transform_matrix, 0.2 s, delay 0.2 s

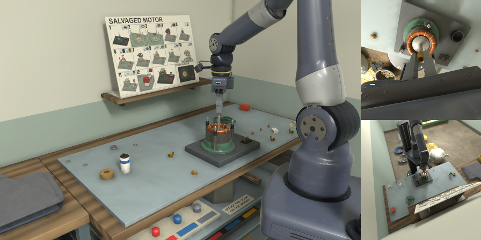R 408 -168 183, 0 0 -100, 27 -96 0, 14. Base. Camera 39 766 514, 46 -82 -35, -87 -49 0
matrix: 0.964 0.267 0.000 0.408 0.267 -0.964 0.001 -0.168 0.001 -0.001 -1.000 0.183; gripper: 0.014
base: 0.000 0.000 0.000

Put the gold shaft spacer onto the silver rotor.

matrix: 0.964 0.267 0.000 0.408 0.267 -0.964 0.001 -0.168 0.000 0.000 -1.000 0.175; gripper: 0.000
